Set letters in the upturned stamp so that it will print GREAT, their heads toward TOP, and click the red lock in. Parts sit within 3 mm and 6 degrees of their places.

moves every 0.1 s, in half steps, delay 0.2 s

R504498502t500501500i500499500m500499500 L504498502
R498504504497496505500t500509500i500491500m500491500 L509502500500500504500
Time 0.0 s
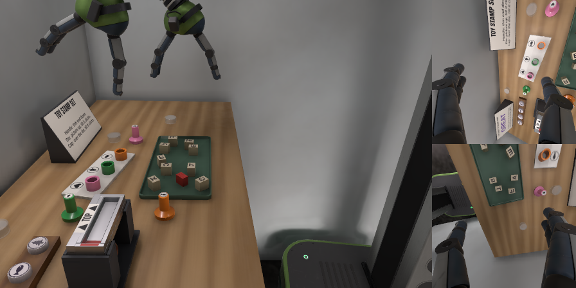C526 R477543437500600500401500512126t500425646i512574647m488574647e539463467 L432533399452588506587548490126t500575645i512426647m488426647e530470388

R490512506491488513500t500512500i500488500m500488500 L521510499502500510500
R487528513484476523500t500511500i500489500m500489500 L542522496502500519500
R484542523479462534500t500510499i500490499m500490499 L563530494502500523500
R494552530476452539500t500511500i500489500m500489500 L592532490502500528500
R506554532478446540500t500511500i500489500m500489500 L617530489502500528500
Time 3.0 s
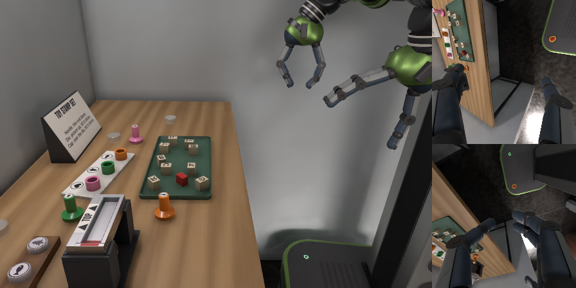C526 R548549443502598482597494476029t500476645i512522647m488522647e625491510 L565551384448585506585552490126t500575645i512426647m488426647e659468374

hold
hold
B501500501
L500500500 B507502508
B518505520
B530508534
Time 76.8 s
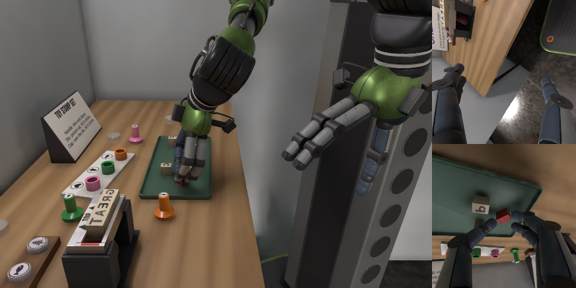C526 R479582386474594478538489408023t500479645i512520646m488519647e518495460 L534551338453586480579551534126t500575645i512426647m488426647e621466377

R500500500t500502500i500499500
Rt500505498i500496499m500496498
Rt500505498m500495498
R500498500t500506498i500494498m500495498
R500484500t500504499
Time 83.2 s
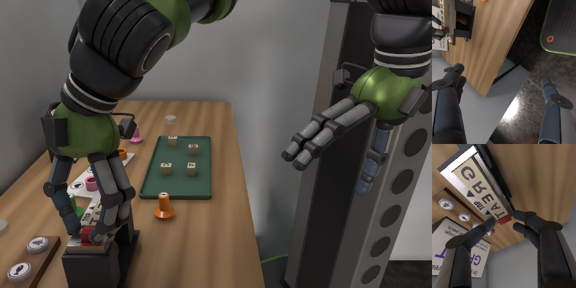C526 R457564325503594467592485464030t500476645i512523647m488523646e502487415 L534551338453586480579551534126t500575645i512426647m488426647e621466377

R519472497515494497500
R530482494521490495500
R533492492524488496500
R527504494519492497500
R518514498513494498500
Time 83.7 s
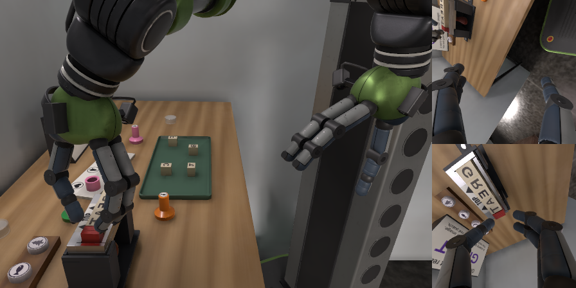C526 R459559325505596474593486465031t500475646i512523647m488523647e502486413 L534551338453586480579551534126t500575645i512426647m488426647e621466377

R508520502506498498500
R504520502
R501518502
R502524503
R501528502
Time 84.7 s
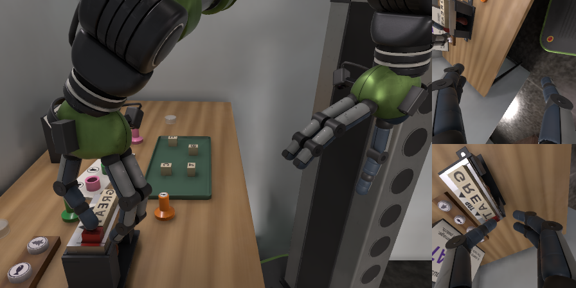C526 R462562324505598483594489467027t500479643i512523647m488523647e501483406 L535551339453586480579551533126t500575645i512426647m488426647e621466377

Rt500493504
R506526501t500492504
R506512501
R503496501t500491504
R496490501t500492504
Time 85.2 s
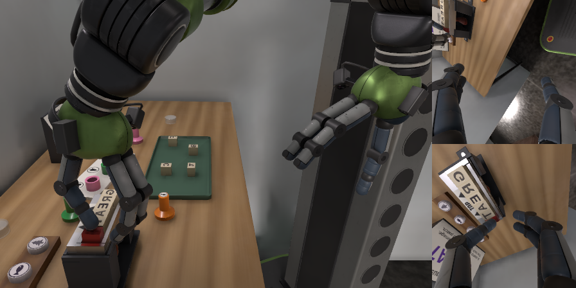C526 R463562324505599484594490467028t500478644i512523647m488523647e502483406 L535551339453586480579552533126t500575645i512426647m488426647e621466377

R483488504t500493503
R470492506t500495502
R464498507t500499500
R471512507t500504498
R483522504t500506497
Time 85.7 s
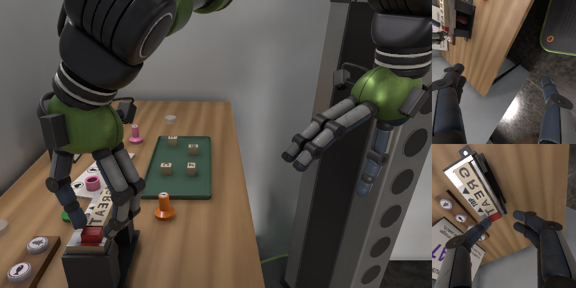C526 R460560324507598483594487468037t500469648i512523647m488523647e501483407 L534551338453586480579551534126t500575645i512426647m488426647e621466377

R495524503
R497518499
hold
R501504502
hold
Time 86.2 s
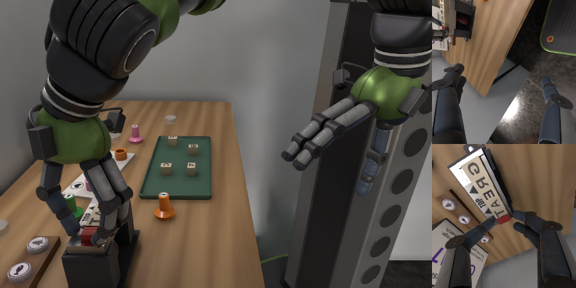C526 R457564325508598483594487468031t500475645i512523647m488523647e499482406 L534551338453586480579551534126t500575645i512426647m488426647e621466377

Rt500503500i500496500m500495500
Rt500504500i500495500
Rt500504500i500495500m500494500
Rt500504500i500495500m500495500
Rt500504500i500496500
Rt500504501
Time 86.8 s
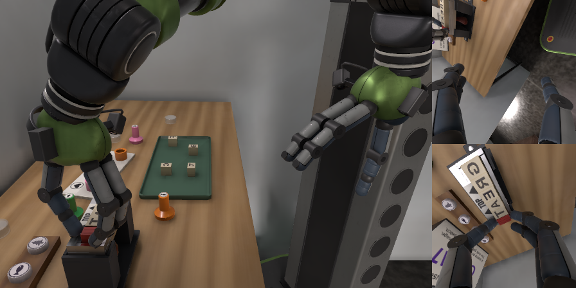C526 R457564325507598483594487468022t500479645i512519647m488518647e499482406 L534551338453586480579551534126t500575645i512426647m488426647e621466377

Rt500501500i500499500
Rm500499499
Ri500499499
R501498502
R501496502
hold
Ri500499500
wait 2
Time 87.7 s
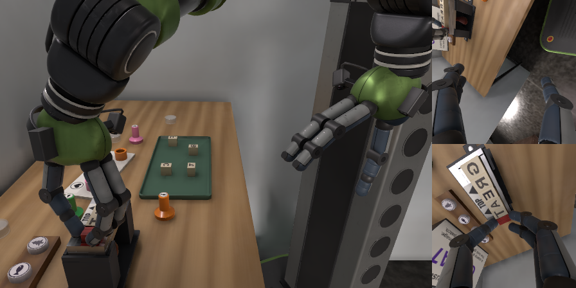C526 R457564325508598483594487468018t500481645i512517646m488515646e499482406 L534551338453586480579551534126t500575645i512426647m488426647e621466377

hold
Rt500498500i500502500m500504501
Rt500496500i500505500m500507501
Rt500495500i500506500m500508500
Rm500506500
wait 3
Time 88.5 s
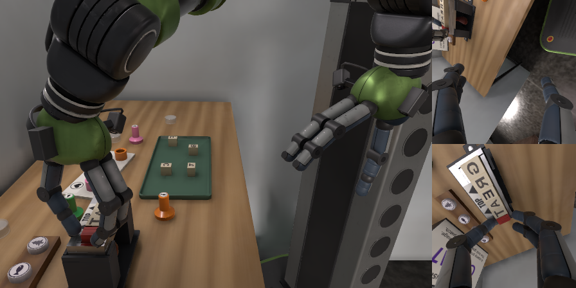C526 R457564325508598483594487468029t500476645i512522647m488522646e499482406 L534551338453586480579551534126t500575645i512426647m488426647e621466377

R499488503t500492500i500509500m500509500
R499472503t500490500i500510500m500510500
R501446504i500509500
R503422508
R508406516
R516400530
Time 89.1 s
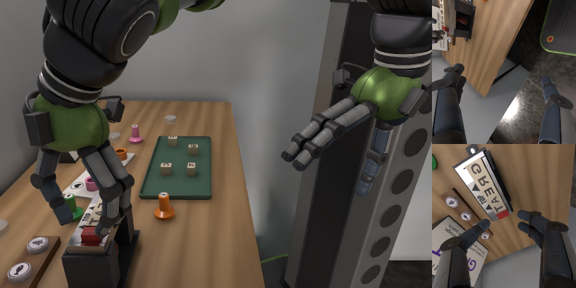C526 R457558325508598483594487468048t500467645i512532647m488532647e499483407 L534551338453586480579551534126t500575645i512426647m488426647e621466377

R521414542
R522440548
R519468543
R514486532
R508494519
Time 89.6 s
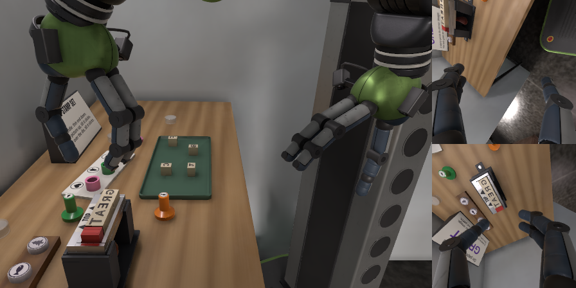C526 R460540332507598483594487468050t500466645i512533647m488533646e503487415 L534551338453586480579551534126t500575645i512426647m488426647e621466377

R504500509
R502500503
hold
hold
hold
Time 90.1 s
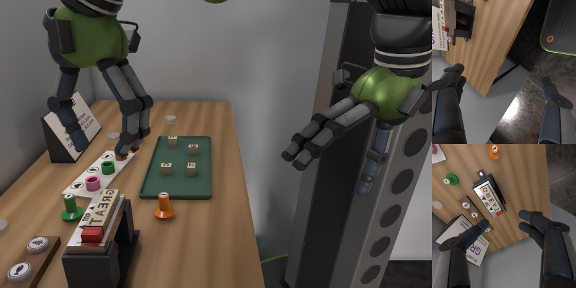C526 R462539335508598483594487468050t500466645i512533647m488533646e504489419 L534551338453586480579551534126t500575645i512426647m488426647e621466377

hold
hold
hold
hold
hold
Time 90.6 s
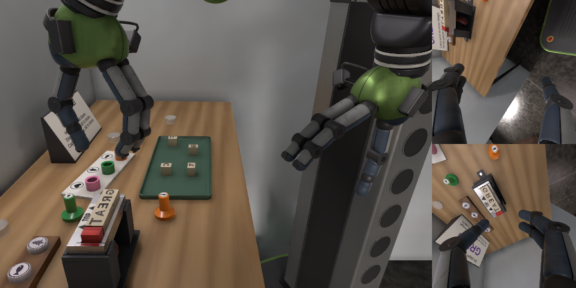C526 R462539335508598483594487468050t500466645i512533647m488533646e504489419 L534551338453586480579551534126t500575645i512426647m488426647e621466377

done
